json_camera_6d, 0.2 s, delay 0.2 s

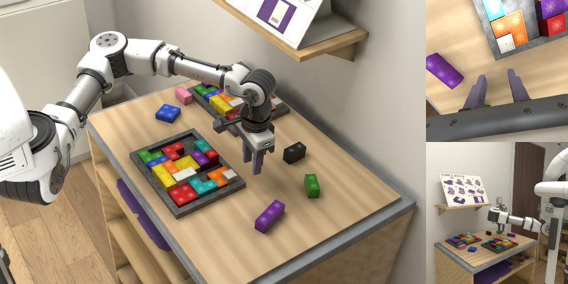R 95 53 1259, -1 76 65, -43 -59 68, 37. Base. Camera 953, 0 -76 -65
{"arm": {"position": [0.095, 0.053, 1.259], "rotation": [-0.905, 0.274, -0.326, -0.426, -0.592, 0.684], "gripper": 0.037}, "base": [0.000, 0.000, 0.000]}

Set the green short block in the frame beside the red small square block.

{"arm": {"position": [0.195, 0.061, 1.252], "rotation": [-0.982, 0.124, -0.142, -0.188, -0.646, 0.740], "gripper": 0.071}, "base": [0.000, 0.000, 0.000]}
